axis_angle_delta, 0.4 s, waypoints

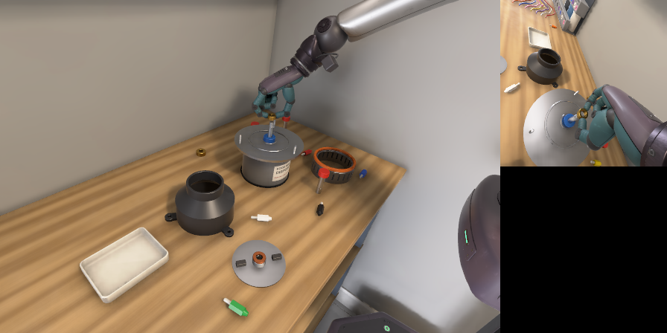R 608 -35 173, 0 1 -100, 76 65 0, 7, tips 17 31 106, 18 63 107, 6 44 67, -10 41 59, -22 41 54. Base. Camera 307 546 483, 42 -70 -58, -82 -56 8

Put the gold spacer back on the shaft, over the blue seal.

position: 0.0 0.0 -0.3; rotation: -0.77 -0.18 -0.61 0.5; gripper: 0.0; thumb: 0.0 0.2 -0.1; index: 0.0 -0.3 -0.1; middle: 0.0 0.0 -0.1; ring: 0.0 0.0 0.0; little: 0.1 0.0 -0.1
base: 0.0 0.0 0.0
